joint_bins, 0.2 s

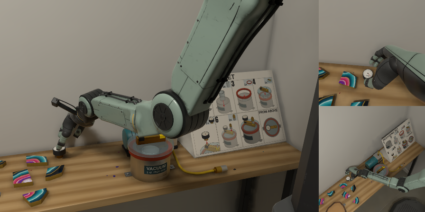R joints -10 19 65 -9 -36 53, 750 135 69, 27 42 -87, 87 -49 4, 56, tips 19 18 148, 31 94 150, 8 94 150, -13 48 79. Torso joints 791. Camera -235 414 578, 77 -53 -36, -56 -83 3

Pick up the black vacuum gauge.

127 131 123 125 129 132 125 128 128 128 128 128 128 128 128 128 128 128 128 128
